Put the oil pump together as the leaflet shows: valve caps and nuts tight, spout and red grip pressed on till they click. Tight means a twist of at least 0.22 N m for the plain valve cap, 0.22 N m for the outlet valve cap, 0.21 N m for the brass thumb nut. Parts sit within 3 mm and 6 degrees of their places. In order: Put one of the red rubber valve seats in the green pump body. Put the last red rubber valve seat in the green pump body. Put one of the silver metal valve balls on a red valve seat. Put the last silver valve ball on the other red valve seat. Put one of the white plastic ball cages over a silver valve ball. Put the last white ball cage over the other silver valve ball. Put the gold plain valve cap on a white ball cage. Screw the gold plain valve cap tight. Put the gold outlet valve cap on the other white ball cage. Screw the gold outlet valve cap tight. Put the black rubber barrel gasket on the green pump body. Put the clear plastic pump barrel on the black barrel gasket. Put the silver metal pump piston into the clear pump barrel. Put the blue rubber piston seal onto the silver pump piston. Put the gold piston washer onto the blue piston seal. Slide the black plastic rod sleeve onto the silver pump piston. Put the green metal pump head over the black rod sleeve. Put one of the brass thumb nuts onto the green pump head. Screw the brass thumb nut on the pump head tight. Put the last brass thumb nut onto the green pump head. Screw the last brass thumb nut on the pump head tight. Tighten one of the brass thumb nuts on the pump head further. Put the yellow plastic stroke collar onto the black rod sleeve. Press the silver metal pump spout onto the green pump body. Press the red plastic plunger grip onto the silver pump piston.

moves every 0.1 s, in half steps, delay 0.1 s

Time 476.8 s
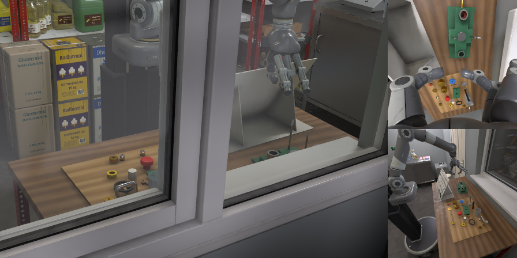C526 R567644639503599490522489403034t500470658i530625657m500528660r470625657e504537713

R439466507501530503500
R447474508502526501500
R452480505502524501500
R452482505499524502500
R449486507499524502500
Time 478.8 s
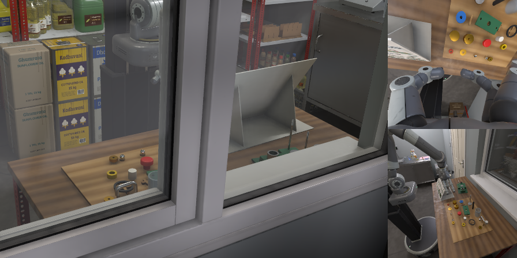C526 R501656646492600494423490437034t500470658i530625657m500528660r470625657e481526724

R479568501498510499500
R487574502497506501500
R496584501
R500592500500500500500
R500592500
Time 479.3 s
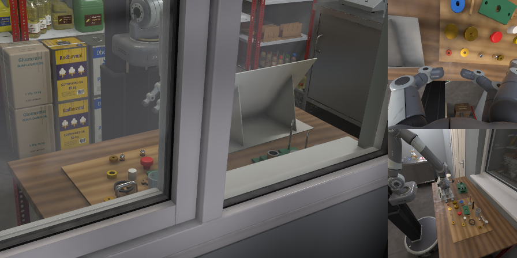C526 R498675647491599494419490442034t500470658i530625657m500528660r470625657e489530715

R500586500
R500572500
R500560500
R500544500
R499530502
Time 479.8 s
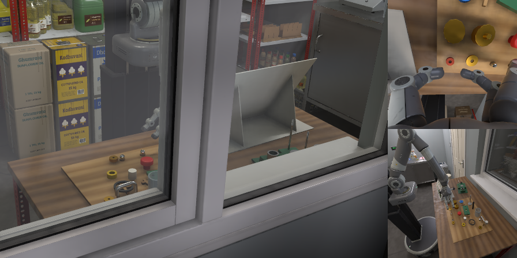C526 R498697647491599495420490441034t500470658i530625657m500528660r470625657e499542699

R499514502
hold
hold
hold
hold
R501512498
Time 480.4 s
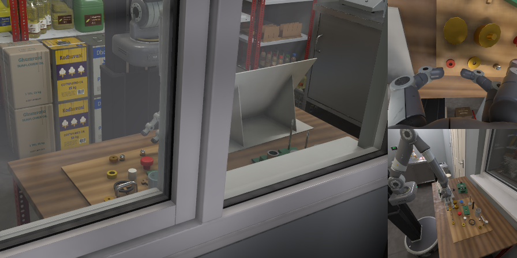C526 R498699647492599494420490441034t500470658i530625657m500528660r470625657e499543697

R501526498
R500532500
R500530500
R500524500
R500518500
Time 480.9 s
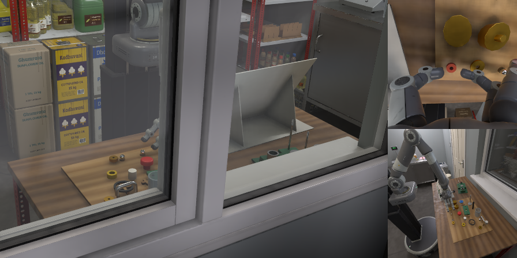C526 R498706647492599494420490441034t500470658i530625657m500528660r470625657e501548692

R500510500
hold
hold
hold
Rt500505500m500495500
hold
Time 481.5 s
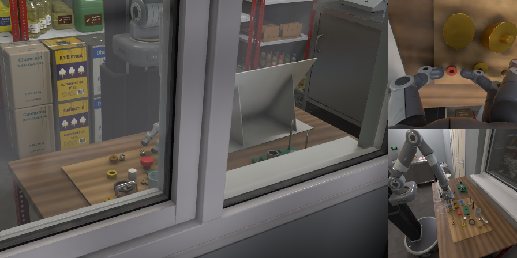C526 R498707647492599494420490441033t500471658i530625657m500527660r470625657e501548691

Rm500495500
Rt500503500m500495500
Rt500502500m500495500
Rt500503500m500495500
Rt500503500m500495500
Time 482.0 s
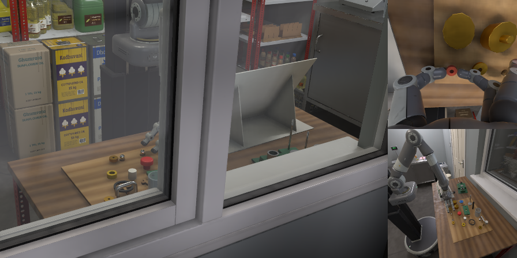C526 R498707647492599494420490441020t500476658i530625657m500519660r470625657e501548691

Rt500504500m500495500
Rt500499500m500499500
Rt500501499i500498502m500496498r500498502
Rt500502498i500494505m500495497r500494505
Ri500493506m500495497r500493506
R500496500t500504498i500493506m500494497r500493506
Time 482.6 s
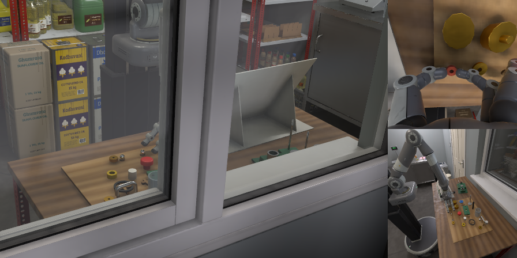C526 R498707647492599494420490441017t500477658i530620661m500517661r470620661e501548691

R500488500i500492506r500492506
R500480500i500492506r500492506
R499478502
R500470500t500503499i500494504r500494504
R500458500
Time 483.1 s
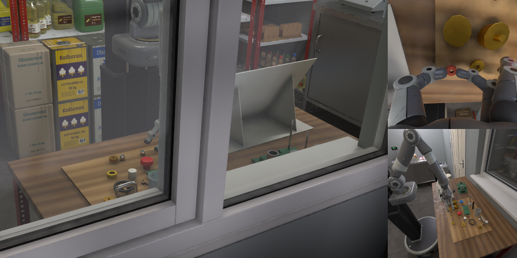C526 R498702647492599494420490441017t500477658i530610668m500517661r470610668e500545695

R500440500
R500422500i500497502r500497502
R500410500
R503404499
R511414485
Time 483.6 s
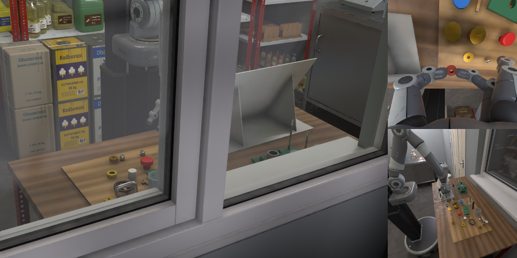C526 R498680647492600494420490441017t500477658i530606671m500517661r470606671e492533711

R523434461502502501500
R538458437
R548482423501502503500
R555498421499504502500
R558502424500504500500
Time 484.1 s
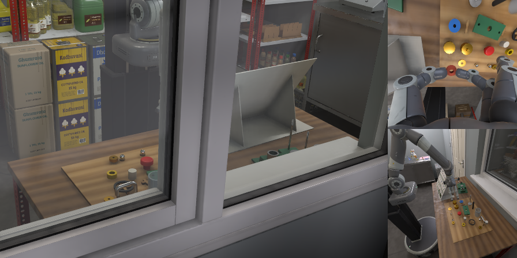C526 R509670630491599494418490443017t500477658i530606671m500517661r470606671e497537707

R562500432
R569500443498504499500
R574500453498504499500
R574500461498504499500
R566502467
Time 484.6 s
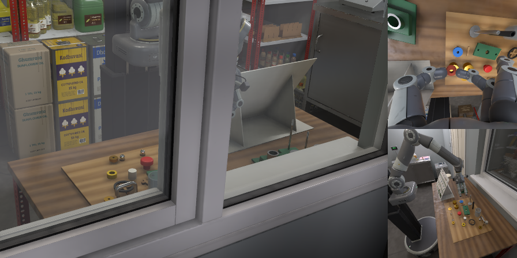C526 R528670616491599495416489446017t500477658i530606671m500517661r470606671e509548698

R557504474499502497500
R552508483
R551514493500502500500
R552522502500502500500
R554526507
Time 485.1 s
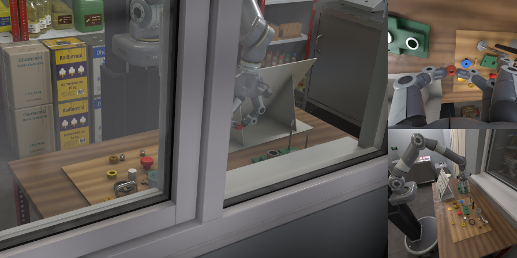C526 R543673612491599495415490448017t500477658i530606671m500517661r470606671e516556694

R561530512499502497500
R574538518498504499500
R580542520
R578538519500502500500
R565536515
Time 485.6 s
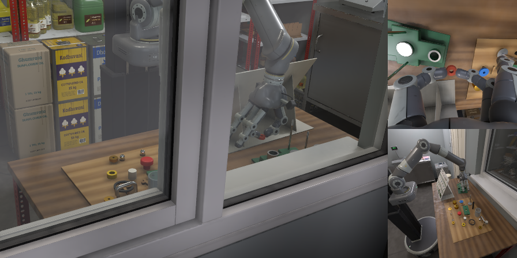C526 R563683617490599495414489450017t500477658i530606671m500517661r470606671e527566695

R547538511499502497500
R529536507
R516530503
R504520501
R500508500
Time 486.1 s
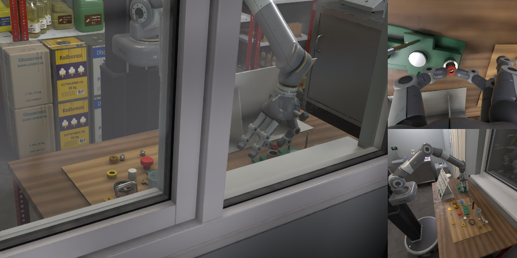C526 R571692619491599495413490451017t500477658i530606671m500517661r470606671e532573694

hold
hold
R499510502
R499518502
R499518502
R498512499
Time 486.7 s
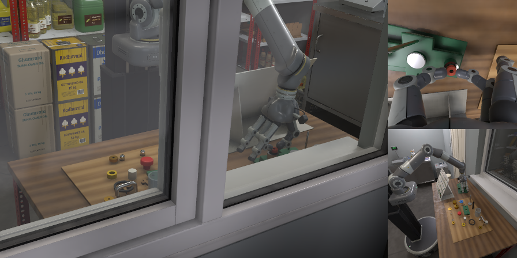C526 R571695619491600495413490451017t500477658i530606671m500517661r470606671e532574694

R499506497
hold
hold
R497500501
hold
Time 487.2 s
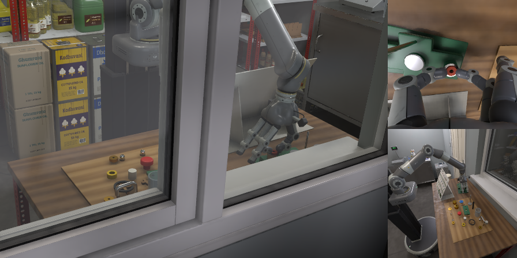C526 R571696619491600495413490451017t500477658i530606671m500517661r470606671e532575693

R501500503
hold
R502500501
hold
hold
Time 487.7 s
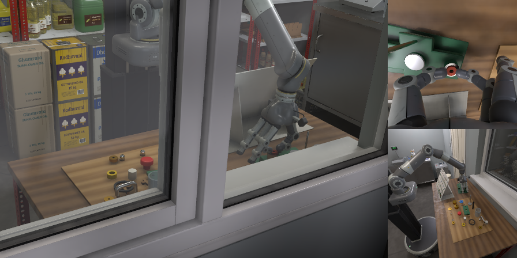C526 R571696619491600495413490451017t500477658i530606671m500517661r470606671e532575693

R498500499
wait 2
R500500500
Rt500502499m500495497
Rt500501500m500498499
Rt500499500m500501500
Rt500498500m500502500
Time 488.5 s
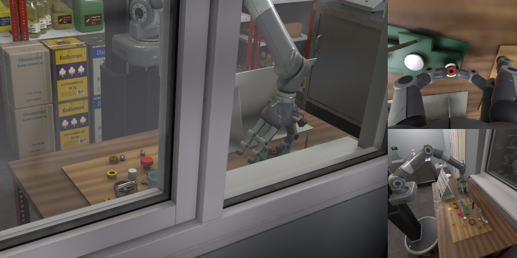C526 R571696619491600495413490451017t500477658i530606671m500517661r470606671e532575693

R500498500t500496500m500504500
R500488500t500493500i500507495m500510500r500507495
R500478500t500495500i500512492r500512492
R500476500t500497500i500512491m500506500r500512491
R500478500i500512491r500512491
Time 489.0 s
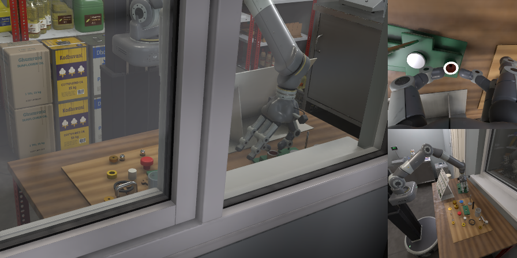C526 R571693619492600495413490451032t500471658i530614666m500526661r470614666e532573694

R500486500i500508493r500508493
Ri500506495r500506495
Ri500503497r500503497
Ri500502498r500502498
R498500499t500501500m500499500
R485496501500504500500t500503499i500499501m500495498r500499501
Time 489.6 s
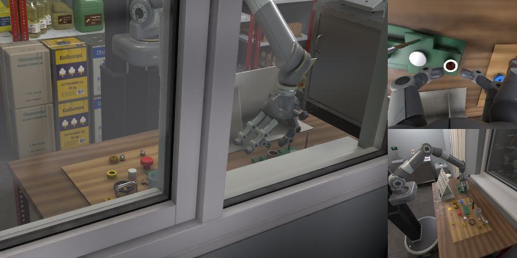C526 R571691619491600495413490451033t500470658i530624657m500527661r470624657e531572694

R470492503500510500500t500503500i500501500m500498500r500501500
R453494503500516500500t500503499i500498502m500495498r500498502
R439498505500520500500t500501500i500500499m500500501r500500499
R432500507500522500500t500501499i500499501m500496498r500499501
R428500508500522500500t500500501i500504496m500502501r500504496
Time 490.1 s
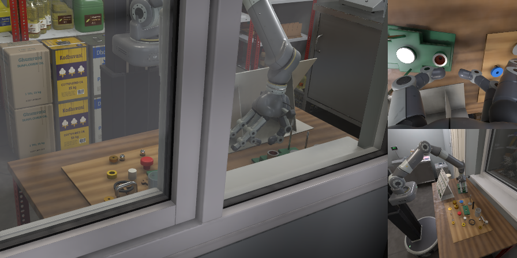C526 R559690620491600496408490463027t500473658i530621660m500523660r470621660e527565696

R420500507502524501500
R413500507502528501500i500503497r500503497
R411502509499528502500i500504496r500504496
R411502509499528502500
R409502508500530500500
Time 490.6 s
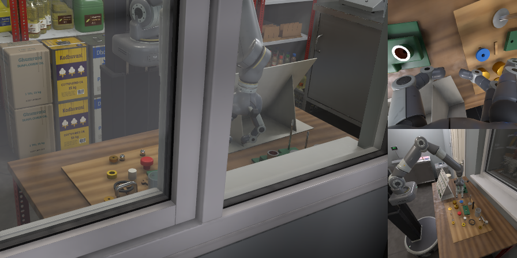C526 R536690622490600498401490487028t500473658i530622660m500525660r470622660e520558696

R406502509502530501500
R406502509502530501500
R405502509499530502500
R409502508500528500500
R411500509500528500500
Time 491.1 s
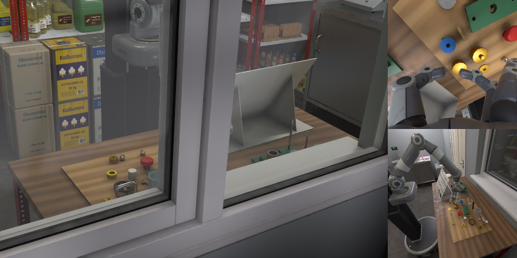C526 R510691624490600501402490516028t500473658i530622659m500525660r470622659e512553694

R415500508501526503500r500504496
R422502508501524503500
R430502507500522500500
R437502507500520500500
R443502507500518500500
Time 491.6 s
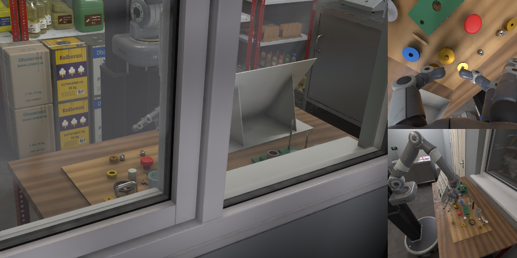C526 R489691626491600504408490538028t500473658i530622659m500525660r470622659e506551691

R450504505500516500500
R450510505500516500500
R448516504501516503500
R448520504499516502500e480508479
R452520505500516500500
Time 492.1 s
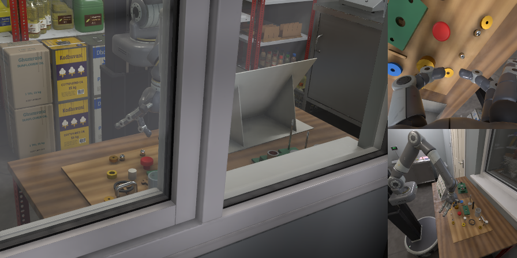C526 R474694627491599505415490552028t500473658i530622659m500525660r470622659e501552686

R463518505500512500500
R478516503500506500500
R491510501
hold
hold
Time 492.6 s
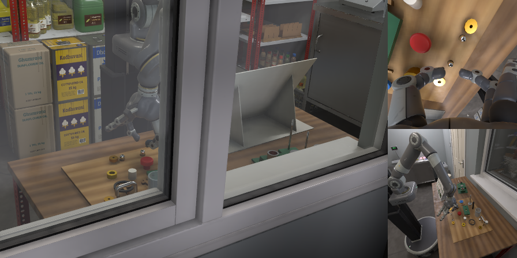C526 R467698628492600506420490559028t500473658i530622659m500525660r470622659e498554683

hold
R502512501
R500526500
R500530500
R500530500
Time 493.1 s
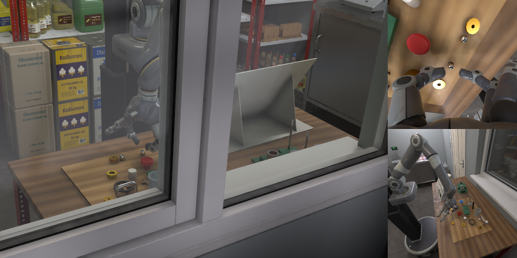C526 R467702628492599506420490559028t500473658i530622659m500525660r470622659e498557680

R499524502
R500518500
R500510500
hold
hold
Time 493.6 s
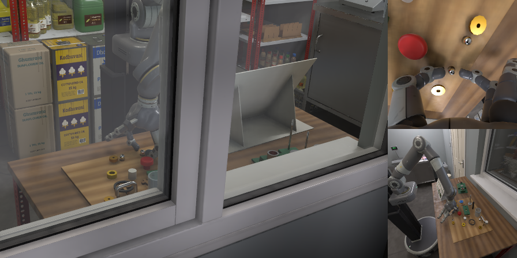C526 R467707628492599506420490559028t500473658i530622659m500525660r470622659e498559678

Rt500505500i500503497m500496500r500503497
Rm500495500
Rm500495500
Rt500504500i500503497m500495500r500503497
Rm500495500
Rt500503499m500495500
